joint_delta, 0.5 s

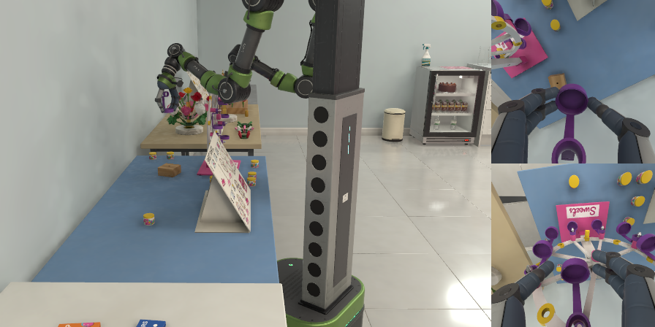R joints -24 3 116 -36 -96 -107, 507 -91 333, 18 15 -97, -58 82 2, 56, tips 0 -37 145, 12 36 146, -12 36 146. L joints -3 16 101 -43 -111 -104, 552 267 338, 3 -1 -100, -1 100 -1, 40, tips 0 28 144, 12 -29 146, -12 -29 146. Torso joints 769. Base. Camera -958 1686 706, 58 -76 -29, -79 -61 0

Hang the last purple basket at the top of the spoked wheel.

R611498539555529370492t500506500i500496500m500496500 L500501498500501501484t500489497i500509498m500510498 B500500500
